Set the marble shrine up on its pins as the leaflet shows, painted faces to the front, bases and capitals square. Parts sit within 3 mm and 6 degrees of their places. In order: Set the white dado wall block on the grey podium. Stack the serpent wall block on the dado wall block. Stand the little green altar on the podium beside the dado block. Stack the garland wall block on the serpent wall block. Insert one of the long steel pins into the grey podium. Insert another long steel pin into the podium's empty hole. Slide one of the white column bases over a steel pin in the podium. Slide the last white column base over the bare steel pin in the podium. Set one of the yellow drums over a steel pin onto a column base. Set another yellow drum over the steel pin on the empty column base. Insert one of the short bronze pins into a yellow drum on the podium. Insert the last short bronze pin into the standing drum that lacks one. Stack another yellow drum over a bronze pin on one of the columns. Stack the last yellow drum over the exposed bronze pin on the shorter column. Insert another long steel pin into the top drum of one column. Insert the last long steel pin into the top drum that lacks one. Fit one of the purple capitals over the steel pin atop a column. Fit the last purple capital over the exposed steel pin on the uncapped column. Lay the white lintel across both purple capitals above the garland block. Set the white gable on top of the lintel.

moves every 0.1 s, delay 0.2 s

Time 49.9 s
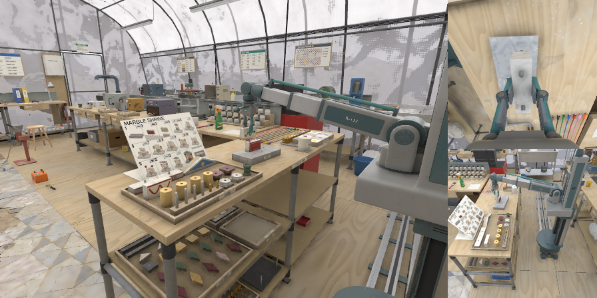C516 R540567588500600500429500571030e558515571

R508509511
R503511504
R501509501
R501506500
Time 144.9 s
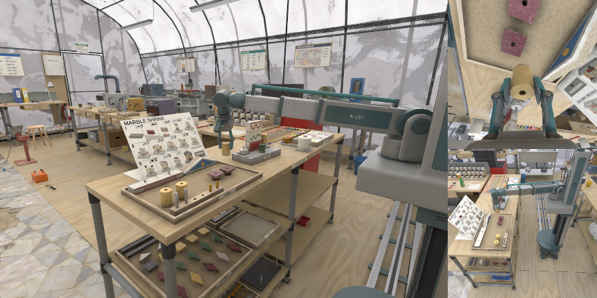C516 R508575532507598518406500534042e527523511

R536489568500524500500
R536490568500524500500
R536491567500520500500
R534493565501516499500
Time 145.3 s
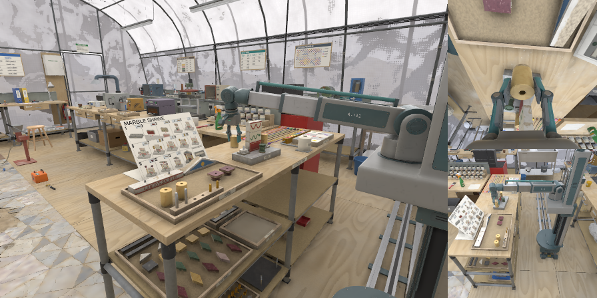C516 R519572554511598516418500557042e534520531

R529498556501510499500
R523502545
R515508528
R508512515
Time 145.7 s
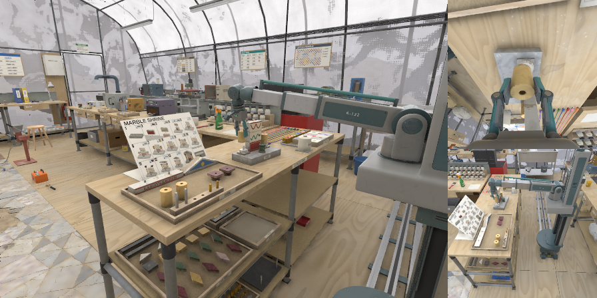C516 R529571573514598514429500571042e541518550

R503513506
R501511502
R500507500
R500503500
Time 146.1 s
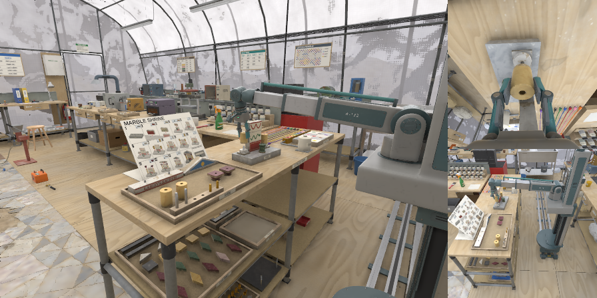C516 R532574579515598514430500571042e544521556

hold
hold
R500500500
R500502500
R500504499
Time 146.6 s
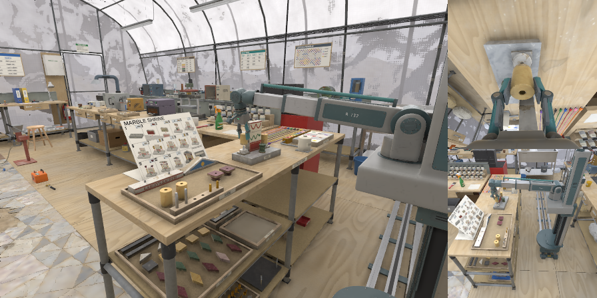C516 R532576579515598514430500571042e544522556

R500506499
R500507499
R500507500
R500507500
